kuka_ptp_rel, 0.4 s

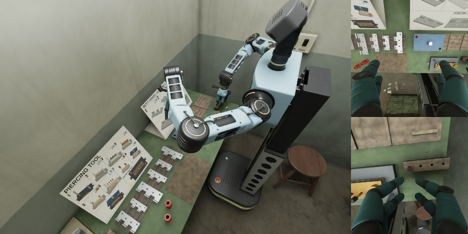R joints 68 62 -108 131 -123 70 -8, 298 -197 95, -1 0 -100, -9 -100 0, 22, tips 19 -19 131, 19 19 131, -19 19 131, -19 -19 131. L joints 112 61 -100 114 -76 94 -37, 424 236 362, 0 0 -100, 0 -100 0, 112, tips 19 66 131, 19 -66 131, -19 -66 131, -19 66 131. Torso joints 791. Base. Camera 84 742 1002, 37 -54 -75, -87 -49 -8

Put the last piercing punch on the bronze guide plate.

R: PTP_REL {A1 -0.68, A2 -0.83, A3 -0.05, A4 -1.83, A5 -0.17, A6 -0.90, A7 -0.05}
R: GRIP(22.2)
L: PTP_REL {A1 -0.02, A2 -0.02, A3 -0.01, A4 -0.06, A5 -0.01, A6 0.00, A7 -0.04}
